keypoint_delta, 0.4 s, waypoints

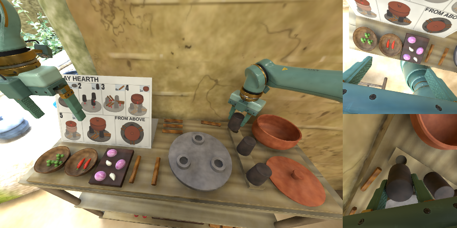R 287 369 381, 0 100 1, 64 1 -77, 47. L -298 211 239, 0 100 0, 100 0 -8, 110. Base. Head 5 41. Camera 1282, 0 66 75, 100 0 0

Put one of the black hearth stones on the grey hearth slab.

R378489462504500493491500508 L499500500 B500500500
